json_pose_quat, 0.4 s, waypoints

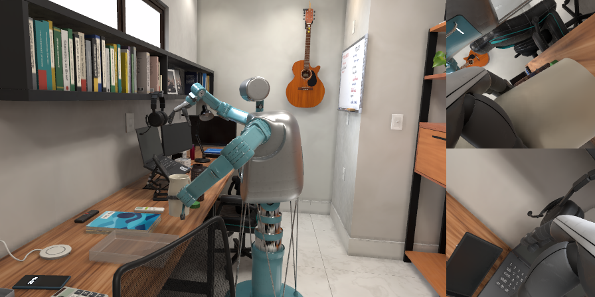R 537 -184 1185, 0 0 -100, 100 0 0, 96, tips 15 -12 123, 21 106 124, 4 106 125. L 399 275 908, 79 -57 -23, 59 81 -1, 95, tips 16 12 123, 22 -100 126, 5 -98 126. Camera -15 1672 1344, 16 -98 -15, -99 -16 2
{"right": {"position": [0.537, -0.184, 1.185], "rotation": [0.000, -0.707, -0.707, 0.000], "gripper": 0.096, "thumb": [0.015, -0.012, 0.123], "index": [0.021, 0.106, 0.124], "middle": [0.004, 0.106, 0.125]}, "left": {"position": [0.399, 0.275, 0.908], "rotation": [0.590, 0.241, 0.746, -0.195], "gripper": 0.095, "thumb": [0.016, 0.012, 0.123], "index": [0.022, -0.100, 0.126], "middle": [0.005, -0.098, 0.126]}}

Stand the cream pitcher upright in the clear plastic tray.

{"right": {"position": [0.536, -0.184, 1.185]}, "left": {"position": [0.443, 0.414, 0.906], "rotation": [0.620, 0.085, 0.778, -0.065], "gripper": 0.080, "thumb": [0.014, -0.023, 0.127], "index": [0.020, -0.080, 0.129], "middle": [0.005, -0.085, 0.126]}}
